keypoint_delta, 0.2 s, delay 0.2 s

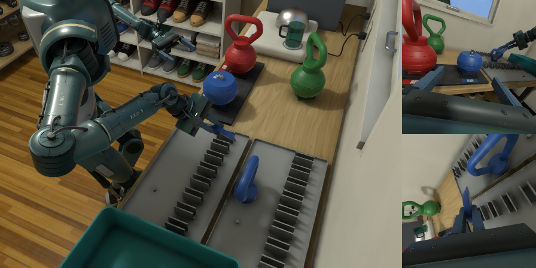R 48 705 693, 70 71 13, -48 59 -65, 14. L -73 740 1141, 73 11 -67, -67 1 -74, 110. Base. Camera 1712, 0 72 69, 100 0 0

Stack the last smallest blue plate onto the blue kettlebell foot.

R518503581517465519534457543 L500500500499500500499500500 B500500500
